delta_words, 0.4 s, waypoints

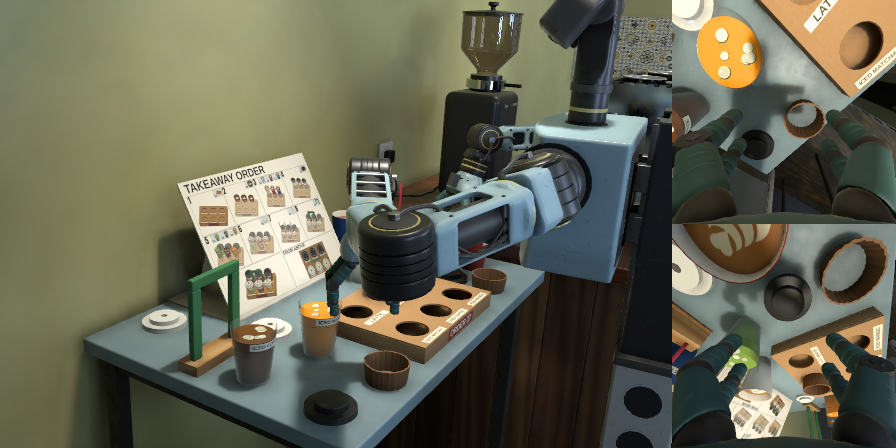R 286 484 1553, -31 94 -16, 47 1 -88, 87, tips 19 -51 131, 19 52 131, -19 52 131, -19 -52 131. L 63 482 1094, 0 100 0, 99 0 14, 86, tips 19 51 131, 19 -51 132, -19 -51 131, -19 51 131. Base. Camera 612, 1 30 95, 100 -4 0

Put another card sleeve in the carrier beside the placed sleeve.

R down 1 away 1 open 1t500500500i500499500m500499500r500501500 L away 1 tipaway 0 open 1i500500500m500499500r500501500 B461521469
